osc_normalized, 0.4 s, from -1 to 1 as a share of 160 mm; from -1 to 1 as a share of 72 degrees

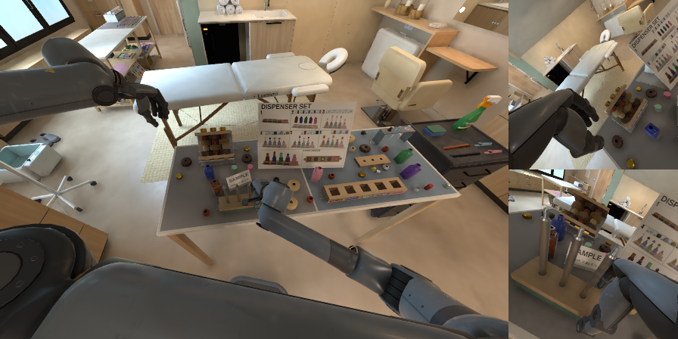R 447 68 903, -8 18 -98, 96 29 -2, 68, tips 17 4 124, 27 89 125, 6 89 124, -16 89 121. L 525 394 1189, 0 0 -100, -100 7 0, 26, tips 16 -25 124, 25 -68 125, 6 -68 125, -15 -69 121. Base. Camera 124 13 1522, 60 10 -79, 17 -99 0

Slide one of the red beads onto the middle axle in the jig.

[0.000, 0.002, 0.400, 0.000, 0.000, 0.000, -0.42, 0.000, 0.000, 0.000, 0.000, 0.000, 0.000, 0.000, 0.000, 0.000, 0.000, 0.000, 0.000, 0.000, 0.000, 0.000, 0.000, 0.000, 0.000, 0.45, 0.000, 0.000, 0.000, 0.000, 0.000, 0.000, 0.000, 0.000, 0.000, 0.000, 0.000, 0.000, 0.000, 0.000, 0.000]
